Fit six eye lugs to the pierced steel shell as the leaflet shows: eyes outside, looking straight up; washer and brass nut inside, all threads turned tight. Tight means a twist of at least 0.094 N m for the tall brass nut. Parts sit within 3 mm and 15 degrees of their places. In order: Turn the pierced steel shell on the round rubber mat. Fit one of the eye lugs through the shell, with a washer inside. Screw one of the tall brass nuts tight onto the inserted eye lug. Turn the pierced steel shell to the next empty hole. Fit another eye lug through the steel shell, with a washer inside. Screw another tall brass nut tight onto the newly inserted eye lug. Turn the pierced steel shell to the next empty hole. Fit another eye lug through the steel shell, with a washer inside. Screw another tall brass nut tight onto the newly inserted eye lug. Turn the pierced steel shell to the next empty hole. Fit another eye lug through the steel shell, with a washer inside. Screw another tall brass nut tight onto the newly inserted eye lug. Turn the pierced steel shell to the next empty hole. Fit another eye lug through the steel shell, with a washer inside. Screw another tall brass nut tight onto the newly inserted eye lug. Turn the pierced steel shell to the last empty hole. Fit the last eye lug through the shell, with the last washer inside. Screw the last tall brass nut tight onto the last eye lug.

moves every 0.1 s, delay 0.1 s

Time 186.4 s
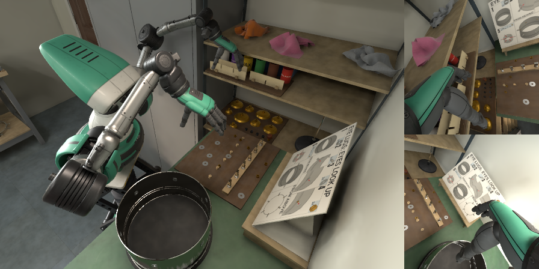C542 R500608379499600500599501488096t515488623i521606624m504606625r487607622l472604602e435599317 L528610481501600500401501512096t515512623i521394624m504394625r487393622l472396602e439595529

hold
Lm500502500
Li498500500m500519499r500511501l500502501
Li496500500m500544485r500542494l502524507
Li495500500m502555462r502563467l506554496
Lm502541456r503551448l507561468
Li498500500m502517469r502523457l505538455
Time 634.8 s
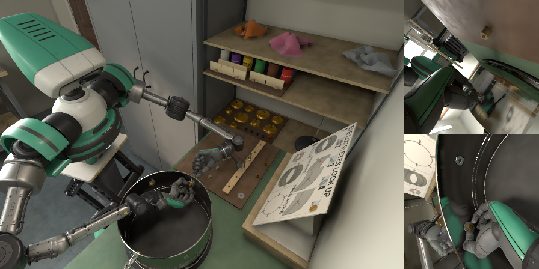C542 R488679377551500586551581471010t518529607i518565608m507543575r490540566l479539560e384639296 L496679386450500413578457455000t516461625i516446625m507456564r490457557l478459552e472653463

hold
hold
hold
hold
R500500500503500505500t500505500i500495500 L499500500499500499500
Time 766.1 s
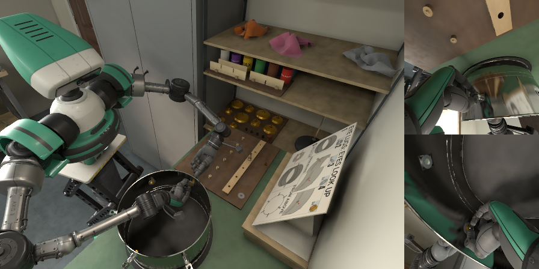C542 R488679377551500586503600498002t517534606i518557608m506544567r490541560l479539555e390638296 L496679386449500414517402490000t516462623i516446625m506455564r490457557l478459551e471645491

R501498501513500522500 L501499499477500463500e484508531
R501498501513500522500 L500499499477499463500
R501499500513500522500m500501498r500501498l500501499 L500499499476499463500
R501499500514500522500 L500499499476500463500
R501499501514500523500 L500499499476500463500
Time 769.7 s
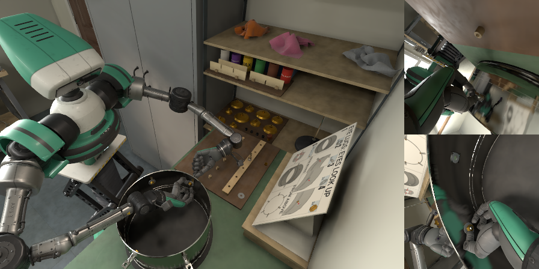C542 R488680378550500587545585474010t517529606i517565607m507543574r490541566l478539559e386640296 L496679386449501414574448456000t514462624i517447625m506455563r490457556l478459551e475646467

R500499500 Lt502493498i501506498m500500499
L500500501500500501500
Lt502495498i500503499
Lm500500501
Rt500501500i500499500 Lm500500502r500500501l500500501
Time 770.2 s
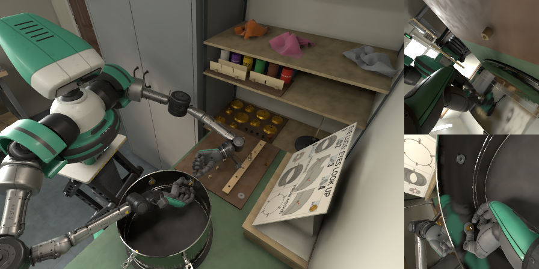C542 R488680378551500586551581470010t517529606i517565607m507543574r490541566l478539559e384642296 L496679386449500414579460453000t515462624i517447625m507455562r490457556l478459551e474647463

R500500500499500499500t501505500i501495500e498505501
R500500500498500497500e496509501 L500500500499500499500
R499500500497500496500i500495500e495509501 Lm500501501l501500501
R499500500498500497500t500497500i500495500 L500499501499500498500
Ri500495500 L500499500499500498500
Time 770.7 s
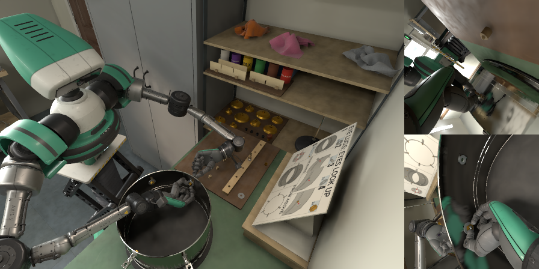C542 R488680378551500586554578468004t518533607i518560608m507543574r490541566l478539559e383645296 L495679386449500414578458454000t515463623i516447625m507455564r490457557l478459552e474647463

Ri501495500e498505501 L500500500499500498500
R500500501502500504500t500502499i500499499 L499500501497500496500
R500499501505500508500t501506497i501497497m500500497r500500497l501500498e502499500 L499499501495500492500e502494513
R500498501508500513500t501509497i501495496 L500500501492500486500
R499499500511500518500t500506498m500500497r500500497l501500497 L500500500488500481500t501493498i501505498
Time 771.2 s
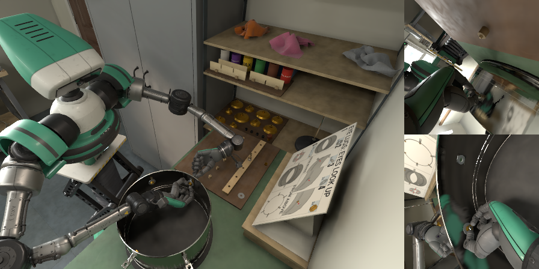C542 R488680378551500586550581470003t518532606i519556607m507543573r490541565l479539559e383646296 L495679386449500414575451456000t516463623i516446625m507456565r490457557l479459552e474646466

R500499500513500523500t500507497i501492496m500500497r500500497 L500500500485500476500t500494499
R500499500515500526500m500500497l500500498 L500500500484500473500i501504499
R500499501516500527500m500500497r500500497l500500498 L500500500483500472500t499494498
R500498501517500527500t501506497m500500497r500500497l500500498 L500500500483500472500t499493497i501506498e495497534
R500498501517500527500 L500500500483500472500t499491497i501508497m500499499r500500499l500500499
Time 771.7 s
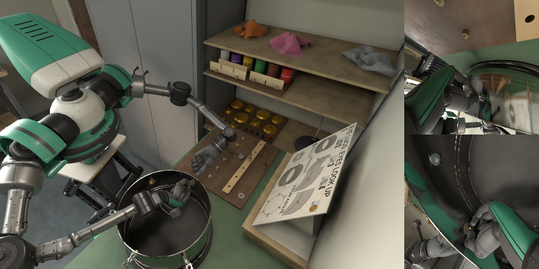C542 R488680378551501586513599492002t517534606i518557608m507544568r491540561l479540555e387643297 L496679386449500414545415473000t517462624i517446625m507456565r490457557l479459552e474644482

R501498501517500527500m500500497r499501497l500501498 L500500500483500472500t498490497i501509497m500499498
R501498501517500528500 L500500500482500472500t499488496i502510496
R501499501517499528500 L500500500482500472500t499487495i502512495
R501499501517500527500m500501498r500501499l500501499 L499500500483500472500r500499499
R501499501516500527500 L500500500483500472500i502511496e488505523
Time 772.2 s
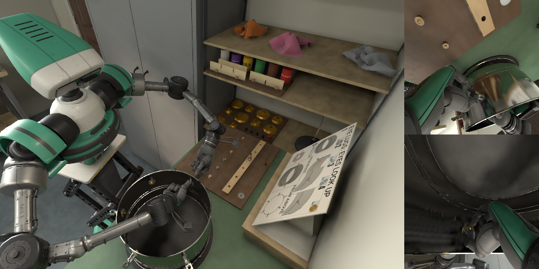C542 R488679378551500586465591521001t517534606i518557608m507544564r490541557l478541552e394645300 L496679386449500414496400502000t517462624i517447625m507455563r490457557l478459552e469646497

R501499501515500526500 L500500499483500474500l500499499
R501499501514500524500r500501499l500501499e515504508 L500500499484499476500
R501500501512500519500 L500499500487499481500
R501500501509500514500 L499499500491500486500
R501500501505500509500 L499499499495500492500
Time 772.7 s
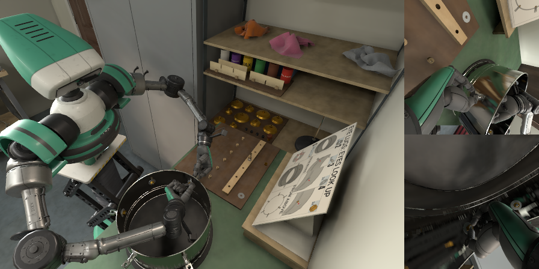C542 R488678378551500586431561540002t517534606i518557608m507545563r490542556l478542551e401648303 L496679386449500414453416527000t516461623i517446625m507455563r490457556l478458551e464650506

R501500501502500504500 L499500499497500497500
hold
hold
Ri501493496 L499500500501500502500
R500501500499500498500t501502499i501497499 L499500500502500503500
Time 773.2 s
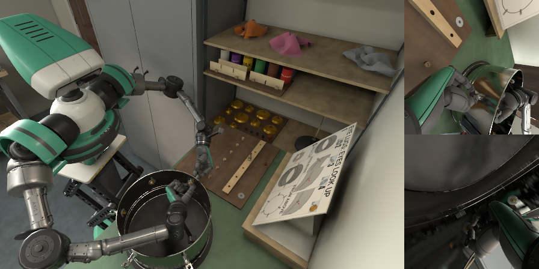C542 R488678378551500586427553543002t517534606i518557608m507545563r490543556l478542551e402649304 L496679386449500414447421531000t516461623i517446625m507455563r490457556l478458551e462651507

R500501500496500493500t500499500i500501500 L499500500504500507500
R500501500492500488500 L499500500508500513500
R500501500488500481500t500498500i500502499 L499500500513500521500
R500501500484500474500t500497501i500502500 L499500500517500528500
R499501500481500469500t500495501i499504500 L499500500521500534500t501491497i501510496e516487475
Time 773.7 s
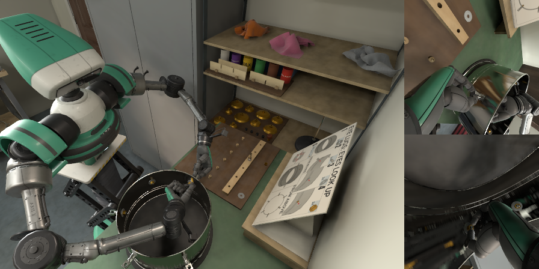C542 R488678377551500586437569537004t517533606i518559608m507545563r490543556l478542551e399648303 L496679386450501414462410522000t515461623i517447625m507455563r490457556l478458551e465648505

R499501500479500466500t500496500i499506500m500499505r500500503l501498503 L499500501523501538500t502492498i501508497
R499501500478500464500t500499500m500498507r500499504l501497504 L499499501524501539500t502496499i500503499
R500502500478500464500i500502500m500498507r500498507l500499504e482491491 L499499501524500539500t502494498i500505498r500501500l501501501
R500501500478500464500m499500506r500499504l501498503 L499499501524500539500t503491497i500506498
R500501500478500464500m499501504r500500504l501498503 L499499501523501538500t503490496i501508497
